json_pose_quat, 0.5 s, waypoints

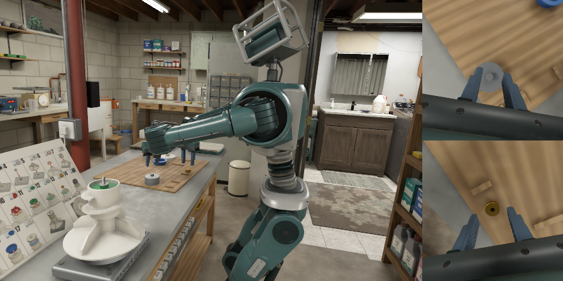R 425 -301 66, 0 0 -100, 94 -33 0, 48. L 536 -100 110, 32 -38 -87, -76 -65 0, 34. Base. Camera 24 1018 507, 20 -95 -22, -97 -22 5
{"right": {"position": [0.425, -0.301, 0.066], "rotation": [0.001, 0.815, 0.580, 0.002], "gripper": 0.048}, "left": {"position": [0.536, -0.100, 0.110], "rotation": [0.108, 0.878, -0.404, 0.232], "gripper": 0.034}, "base": [0.000, 0.000, 0.000]}

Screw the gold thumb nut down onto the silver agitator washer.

{"right": {"position": [0.422, -0.305, 0.018], "rotation": [0.001, 0.812, 0.583, 0.002]}, "left": {"position": [0.538, -0.101, 0.061], "rotation": [0.104, 0.878, -0.405, 0.234]}}
